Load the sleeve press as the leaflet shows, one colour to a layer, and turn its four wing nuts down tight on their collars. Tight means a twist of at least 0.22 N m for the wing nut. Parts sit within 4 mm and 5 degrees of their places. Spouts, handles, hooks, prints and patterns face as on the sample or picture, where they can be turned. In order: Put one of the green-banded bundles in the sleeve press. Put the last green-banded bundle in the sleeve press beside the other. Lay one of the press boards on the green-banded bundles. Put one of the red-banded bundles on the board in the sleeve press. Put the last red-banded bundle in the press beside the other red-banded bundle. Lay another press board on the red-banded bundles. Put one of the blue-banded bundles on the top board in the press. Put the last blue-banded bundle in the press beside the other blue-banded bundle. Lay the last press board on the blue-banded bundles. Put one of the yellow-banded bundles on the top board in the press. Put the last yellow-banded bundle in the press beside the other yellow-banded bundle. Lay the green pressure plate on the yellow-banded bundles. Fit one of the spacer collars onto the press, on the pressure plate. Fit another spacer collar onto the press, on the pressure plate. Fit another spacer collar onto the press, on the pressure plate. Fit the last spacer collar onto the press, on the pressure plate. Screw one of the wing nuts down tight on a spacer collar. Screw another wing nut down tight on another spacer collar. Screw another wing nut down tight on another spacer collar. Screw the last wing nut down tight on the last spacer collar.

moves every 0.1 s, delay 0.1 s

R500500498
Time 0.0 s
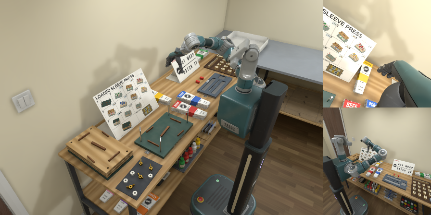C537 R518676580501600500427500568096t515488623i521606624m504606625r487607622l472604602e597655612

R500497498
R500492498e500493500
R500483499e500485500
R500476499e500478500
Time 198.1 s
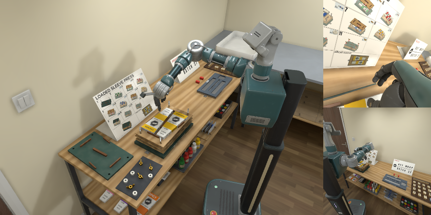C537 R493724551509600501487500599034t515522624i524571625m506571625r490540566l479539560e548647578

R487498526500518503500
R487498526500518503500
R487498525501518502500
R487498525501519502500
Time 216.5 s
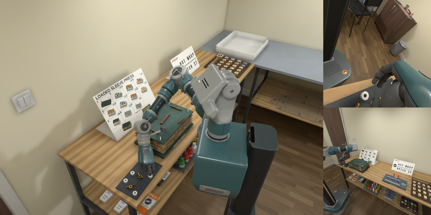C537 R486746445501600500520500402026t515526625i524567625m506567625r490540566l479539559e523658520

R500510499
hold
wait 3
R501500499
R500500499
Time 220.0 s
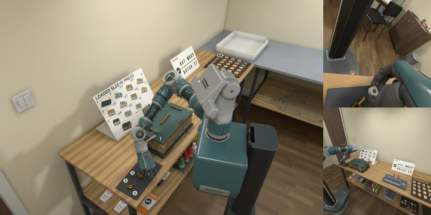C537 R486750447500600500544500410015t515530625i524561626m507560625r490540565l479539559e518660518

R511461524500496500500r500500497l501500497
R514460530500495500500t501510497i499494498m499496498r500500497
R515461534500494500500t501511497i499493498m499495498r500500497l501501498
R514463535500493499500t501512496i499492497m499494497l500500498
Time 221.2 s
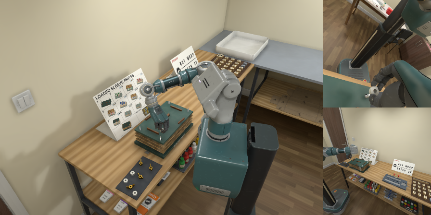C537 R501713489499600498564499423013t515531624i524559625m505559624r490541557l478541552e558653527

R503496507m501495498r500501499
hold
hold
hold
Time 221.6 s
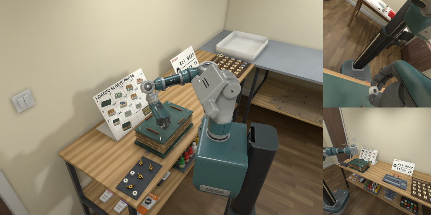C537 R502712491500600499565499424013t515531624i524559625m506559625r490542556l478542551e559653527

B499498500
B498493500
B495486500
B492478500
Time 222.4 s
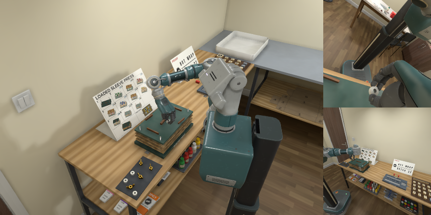C537 R512712506500600499565499424013t515531624i524559625m506559625r490542556l478542551e569654541

B483453501
B482451501
B482450501
B482451500
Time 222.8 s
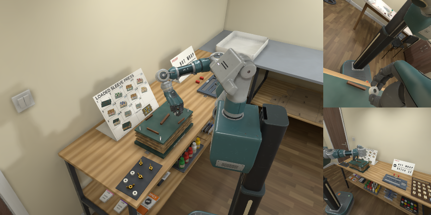C537 R523712523500600499565499424013t515531624i524559625m506559625r490542556l478542551e580653559

B483453500
B484457500
B486461500
B488467500
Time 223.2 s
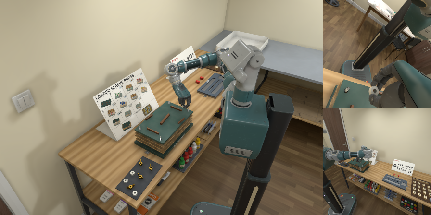C537 R534712539500600499565499424013t515531624i524559625m506559625r490542556l478542551e591653575

B490474500
B493481500
B496489500
hold
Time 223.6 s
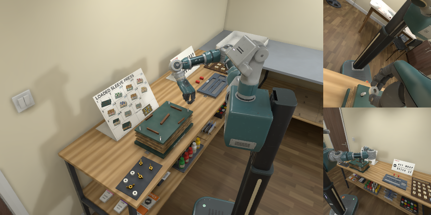C537 R540712547500600499565499424013t515531624i524559625m506559625r490542556l478542551e596653582

hold
R501507497 B500500500
R502515497501500500500
R502521497
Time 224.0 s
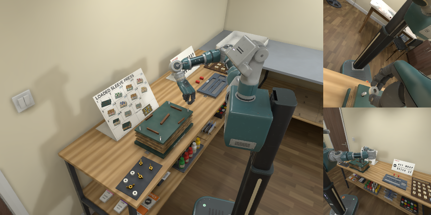C537 R539715546500600499565499424013t515531624i524559625m506559625r490542556l478542551e596654582

R502522496501500499500
R501518496
R500513497501500500500
R501508498
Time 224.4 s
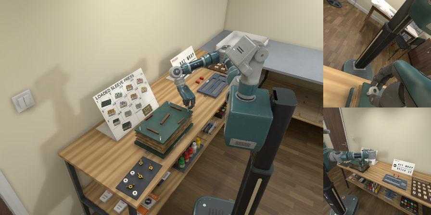C537 R540722545501600500565499424013t515531624i524559625m506559625r490542556l478542551e594655582

R501506499
R501503499
hold
hold
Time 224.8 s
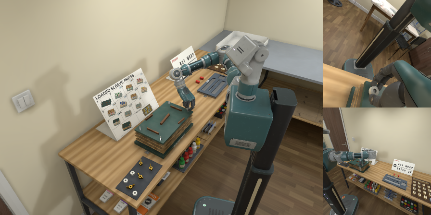C537 R540724545501600501565500424013t515531624i524560625m506559625r490542556l478542551e594655583

R501503499
R501507499
R501508499
R500507499
R500504499
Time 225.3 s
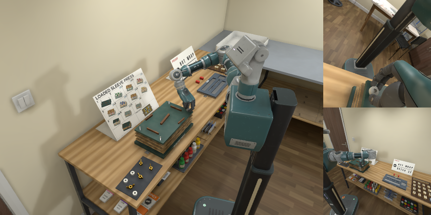C537 R540727545501600500565500424013t515531624i524560625m506559625r490542556l478542551e593655583

hold
hold
R501499499t500509497i499495498m500496498r500501500
Rt500503499i500498499m500499499
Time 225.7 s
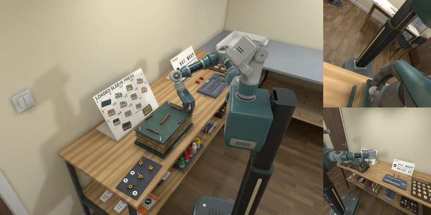C537 R540728545501600501565500424013t515531624i524560625m506560625r490542556l478542551e593655583

Rt500499500i500501500m500501500r500499500
R501498498t500499500i500501500m500501500r500499500
R501497498t500498500i500502500m500502500
R501495498t500498500i500502500m500502500
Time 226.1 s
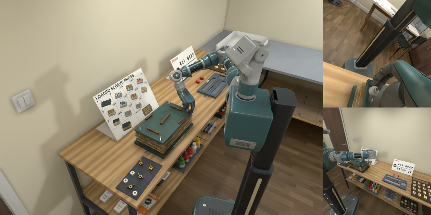C537 R540727545501600501565500424017t515529624i524561625m506561625r490542556l478542551e593655583

R500489498t500495500i500506500m500506500r500500501l500499501
R498482496t500497500i499505500r500498503l500499504
R489480485500501500500r500499506l500499503
R479481472500502500500r500499504l501499506e476488499
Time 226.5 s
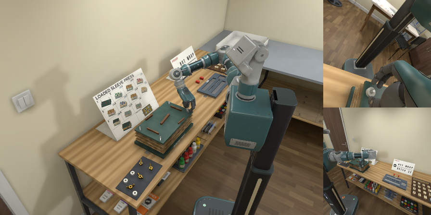C537 R539722545501600500565500424026t515525624i524567625m506567625r491541559l478540554e592654582

R471483462500503500500i500501500r500500503l501499504e464486497
R467485458500504500500r500500502l501499503e458485494
R467487457500504500500r500500502l500500502e458486492
R466488457500504501500r500500502
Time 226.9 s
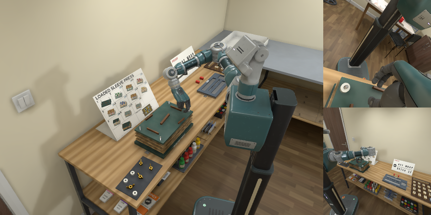C537 R527716530501600501562500421027t515525624i524568625m506567625r491540563l479539558e575648580

R465491457499504501500r500500502l500500501
R465494457499504501500r500500502
R464498458499504500500
R463500458500503500500
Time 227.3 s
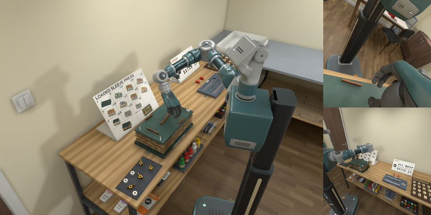C537 R513712512501600500557500418027t515525624i524568625m506567625r491540566l479539560e556645573

R462504459500503501500e456497474
R462506459500503501500m500501501
R464510460500504501500
R465513460499503501500
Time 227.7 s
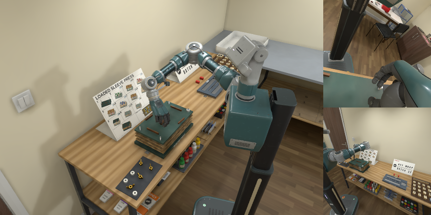C537 R497714496501600501554500416028t515525624i524568625m506568625r491540566l479539560e538645560

R466517460499503501500
R467520460500503501500
R469524460500503501500
R470526461500503501500
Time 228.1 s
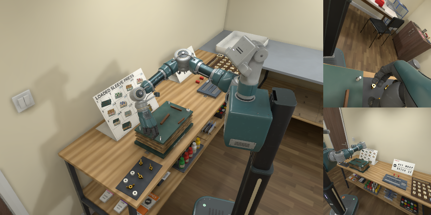C537 R483722480501600500550500413028t515525624i524568625m506568626r491540566l479539560e524651546

R472529462500503501500
R473530462500503501500
R474532462
R475532463500502501500
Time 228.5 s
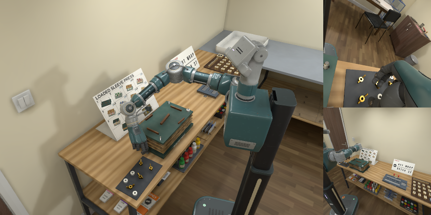C537 R471734464501600500546499411028t515525624i524568625m506568626r491540566l479539560e515661529

R477530466500502501500
R480526471500502502500
R488522482
R495517492500501501500
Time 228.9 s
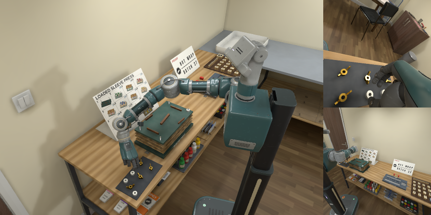C537 R462746451500600500544500410028t515525624i524568625m506568626r491540566l479539560e511671512

R499510498
hold
hold
hold
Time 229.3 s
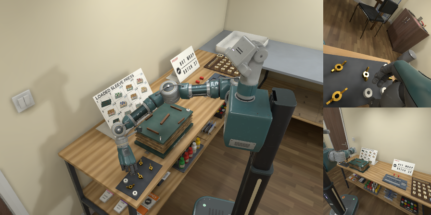C537 R461749450500600500544500410028t515525624i524568625m506568626r491540566l479539560e511673511

hold
hold
R502499500
hold
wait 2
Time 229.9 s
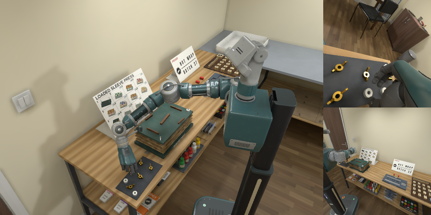C537 R461749450500600500544500410028t515525624i524568625m506568626r491540566l479539560e511672511

R501505499
R502511499e502513496
R502514499e503517495
R501513500e503516495
R501511499e502513494
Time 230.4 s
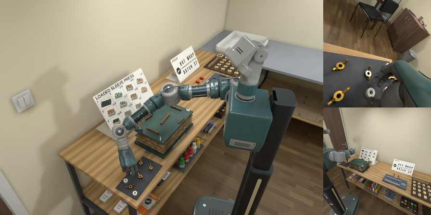C537 R461753450500600500544500410028t515525624i524568625m506568626r491540566l479539560e512677510

R501509499e502511495
R502505499
R501502500
hold
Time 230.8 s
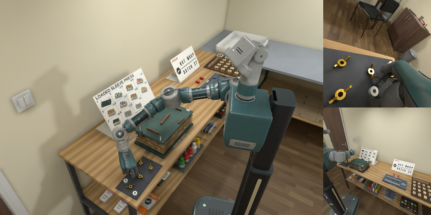C537 R462756450500600500544500410028t515525624i524568625m506568625r491540566l479539560e512680509

Rt500501500
Rt500503500i500498500m500497500
R501501500t500505500i500496500m500494500
Ri500496500
R501501500t500506500i500495500m500494500
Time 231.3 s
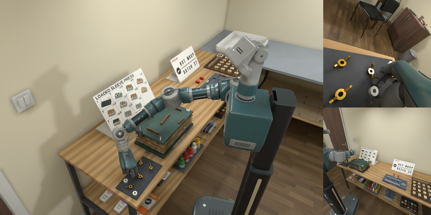C537 R461756450500600500544500410022t515527625i524565625m506563626r491540566l479539560e512680509

Rt500506500i500495500m500494500
Rt500506500i500495500m500494500
R502500498t500503499i500495500m500499499e501506498
R502495499500497500500i500495500m500500499e500505497
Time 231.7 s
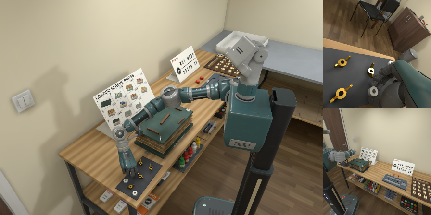C537 R461756450500600500544500410016t515528625i524559626m507559626r491540566l479539560e512680509

R501488499500494500500t500508498i500499499m500496498e501503496
R501476499500490500500t501513497i499497498m499493498r499500498l500500498e498497493
R502468499500486500500t502514497i499496498r500500497l501500497
R501462501500483500500r500500497
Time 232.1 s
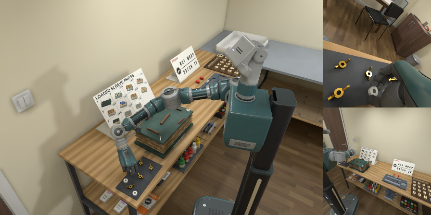C537 R461748450500600500555500417013t515531625i524560625m506558625r490540564l479539558e512679508

R502461503500481500500i498494498r500500497l501501497
R505462507500481500500i498493498m500494498r500500497
R507465513500481500500t501513496i498492497r500500497l500500498
R510469521500481499500t501514496m500493497r500500497l500500498
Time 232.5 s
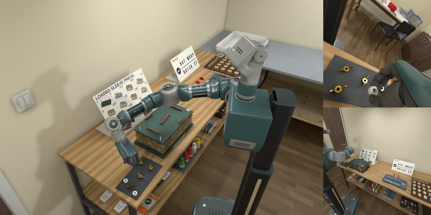C537 R463733453500600499575500434013t515531625i524560625m506558626r490540561l479540555e510670506

R512472527500481499500t501515496l500500498
R516478536500481500500r500501497l500501498e502482525
R519482542501481500500l500501498
R521486547501481500500
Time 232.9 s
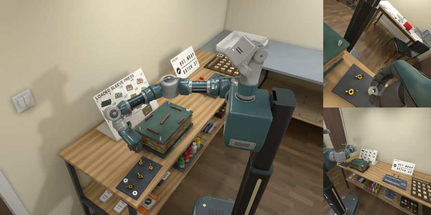C537 R468723467500600499590500457013t515531625i524560625m506558626r490541557l479541552e511663517

R520489546500481499500r499501499l500501499
R519491544500481499500
R518494540501481499500
R517495537501481500500r500502499
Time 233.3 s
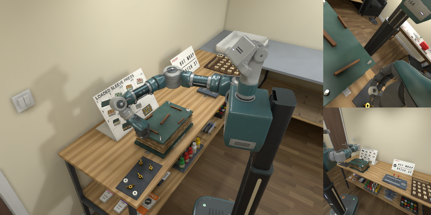C537 R476719486500600499598500483013t515531625i524560625m506558626r490542556l478542551e515659530

R516496534500481500500
R515497532500481500500
R514498531501481500500
R514499530501481500500e507453505
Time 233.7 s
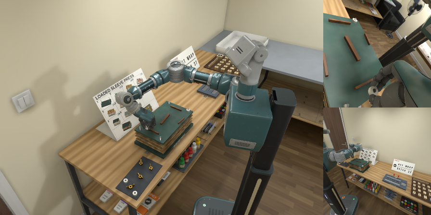C537 R481718500500600499600500510013t515531625i524560625m506558626r490543556l478542551e520657540

R514499530501481499500e508453505
R515497533501481500500e513467512
R517499534500481499500e516491521
R516498535500481500500
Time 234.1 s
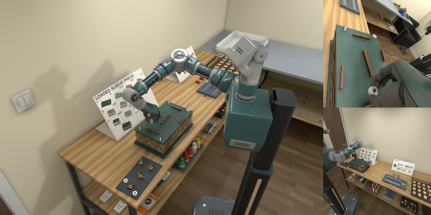C537 R487718513501600499593500536013t514531625i524560625m506558626r490543556l478542551e525643545

R516498535500481500500
R518498535501481500500
R519498537501481500500
R519497538500481500500
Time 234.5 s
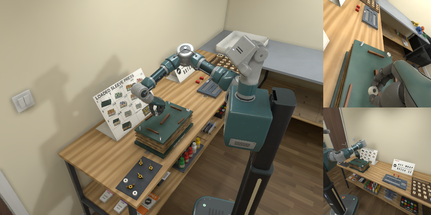C537 R494717528501600499580500560013t514531625i524559625m506558626r490543556l478542551e534640556

R519497540500481500500
R520497540501481500500e533494524
R520497540501481500500e537494524
R521497540501481500500
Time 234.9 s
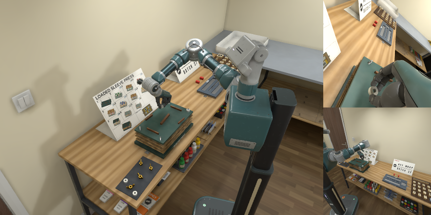C537 R502716545501600499561500579013t514531625i524559625m506558626r490543556l478542551e548638566

R521497541500482499500
R520497538500483499500
R517498534501484500500
R512501524501488501500
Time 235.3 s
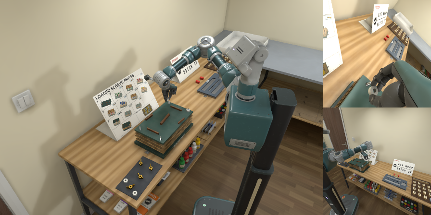C537 R510715561501600499539501592013t514531625i524559625m506558626r490543556l478542551e566639576

R508504514501493500500
R504503505
R501501501501499500500i498491497
hold
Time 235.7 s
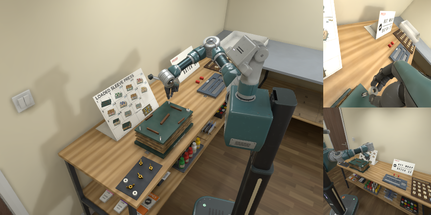C537 R511717566501600500533500594013t514531625i524559625m506558626r490543556l478542551e570641577

hold
R501507499
R501514498499500499500
R501516498
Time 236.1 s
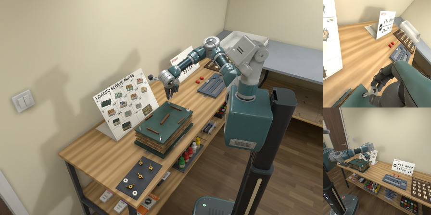C537 R511720566502600499533500594013t514531625i524559625m506558626r490543556l478542551e570642577

R501512498
R501509499
R501506499
R501503499
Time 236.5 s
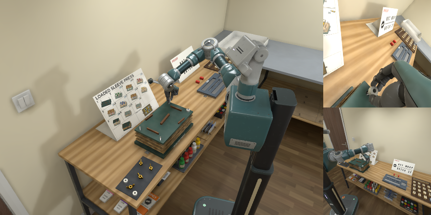C537 R512724566502600499533500594013t514531625i524559625m506558626r490543556l478542551e568643577

hold
hold
R500503499
R500507499
R501509498
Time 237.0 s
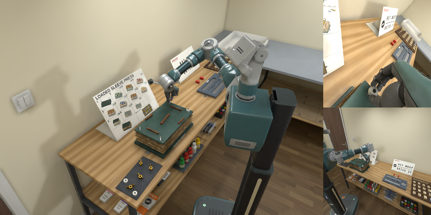C537 R511725566502600499533500594013t514531625i524559625m506558626r490543556l478542551e568644577

R501507498
hold
hold
R501500499
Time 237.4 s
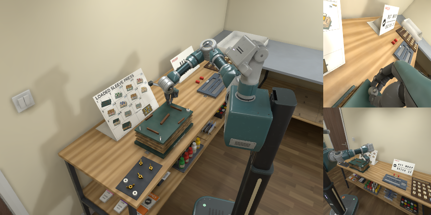C537 R511728565502600499533500594013t514531625i524559625m506558626r490543556l478542551e567645577

hold
Rt503515495
hold
Rt502508498i499496499m500497499
R500499499t500500501i500499500m500500501
Rt500499500i500501500m500501500
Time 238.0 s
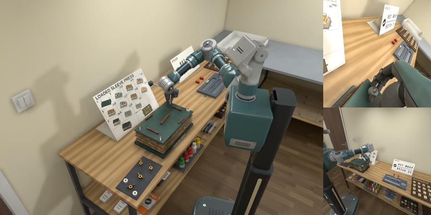C537 R512728565502600499533500594014t514530625i524559625m506558626r490543556l478542551e567645577

Rt500499500i500502500m500502500
R501498499t500498499m500502499
R501496499t500498500i500503500m500503500
R501492498t500495500i500507500m500509500r500498504l500498502
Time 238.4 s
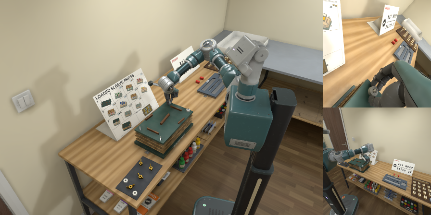C537 R511727566502600499533500594018t514528625i524562625m506560626r490543556l478542551e567645577

R500486497t501497500i500506500m500508500r500499504l501498503
R497481490500496500500t501499499m500505499r500498507l501498506
R491480477500491500500
R485481464500486500500t500501500m501500500r500500503
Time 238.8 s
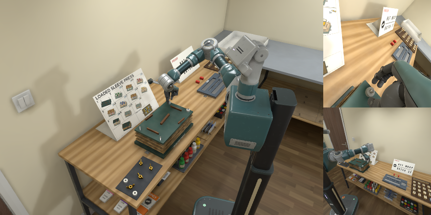C537 R511722563502600499530501596028t515525624i524568625m506568625r490541562l479539556e567642576

R482483457500483500500r500500502l500500502
R481484454500481500500r500500502l500500502
R481485454500481500500
R481486453500481500500r500500501e472486482
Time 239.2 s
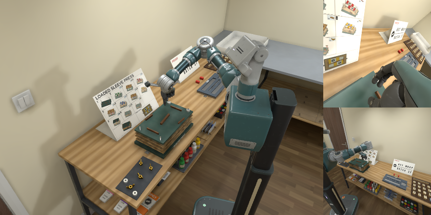C537 R503715546502600500506500600028t515526625i524568625m507568626r490541565l479539559e556637571

R481488453500481501500e472486480
R479490453500481501500
R479493453500482500500
R478497452499481500500
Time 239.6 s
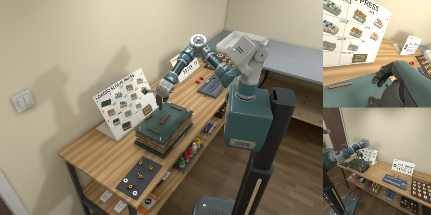C537 R495710528502600501479500598028t515526625i524568625m507568626r490541565l479539559e544633562

R478500452499481500500
R477503452500481501500
R476506452500482501500
R476510452500482500500e473503470
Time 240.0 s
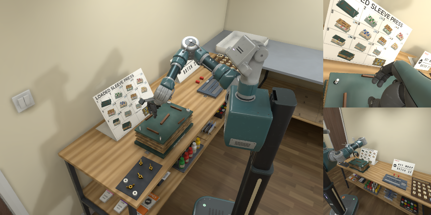C537 R485711508502600501454500589028t515526625i524568625m507568626r490541565l479539559e532633550

R477513452499481500500e475505470
R478516452499481501500
R479518453499481501500
R479520454500481501500
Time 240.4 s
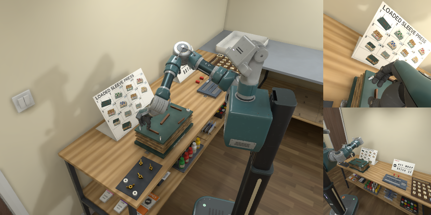C537 R476716489502600501432501574028t515526625i524568625m507568626r490541565l479539559e522636537

R480521454500481501500
R481523455500481501500
R482525455499481500500
R483527456499481500500
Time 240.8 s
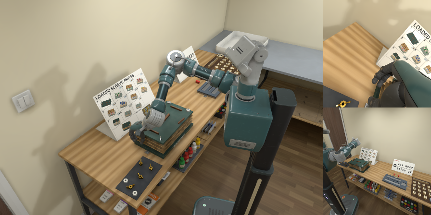C537 R467726471501600501415500553028t515526625i524568625m507568626r490541565l479539559e515643525

R483527456500481501500
R483528457500481501500
R483528456500481501500e491530473
R484527459499483501500
